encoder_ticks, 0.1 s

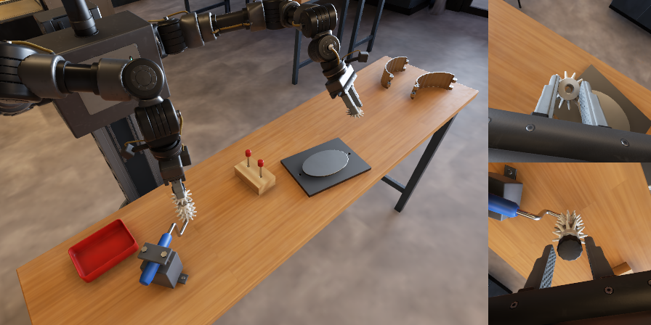R joints 121 -1 -118 76 -71 37 97, 571 -47 171, 0 0 -100, -93 38 0, 41. L joints 104 58 -93 81 -71 -19 -52, 670 540 171, 59 21 -78, 33 -94 0, 28. Torso joints 675. Camera 1062 -208 747, -55 42 -72, 64 77 -5
3427,2039,706,2909,1244,2469,3152,41,3237,2712,991,2973,1243,1829,1454,28,675

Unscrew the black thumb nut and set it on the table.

3422,2040,716,2903,1231,2464,3492,41,3281,2699,972,3095,1194,1830,1560,19,676
